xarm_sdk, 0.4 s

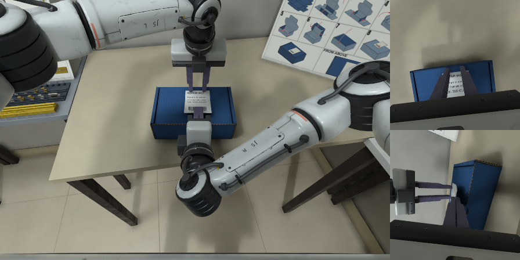R 493 -9 897, 95 -1 -30, -30 0 -95, 0. L 602 -8 892, 24 1 -97, 1 -100 0, 30. Base. Head 0 54. Camera 143 0 1295, 59 0 -81, 0 -100 0
right.set_servo_cartesian([492.9, -9.4, 897.1, -107.8, 0.0, -90.7])
right.set_gripper_position(2)
left.set_servo_cartesian([602.2, -8.0, 892.2, -179.8, -14.2, 0.6])
left.set_gripper_position(198)
base.move(0.0, 0.0, 0.0)
head.move(0.0, 54.0)

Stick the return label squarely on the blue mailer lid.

right.set_servo_cartesian([492.0, -9.4, 897.3, -107.8, 0.0, -90.7])
right.set_gripper_position(85)
left.set_servo_cartesian([602.6, -7.7, 889.7, -179.8, -14.2, 0.5])
left.set_gripper_position(199)
base.move(0.2, 0.0, 0.0)
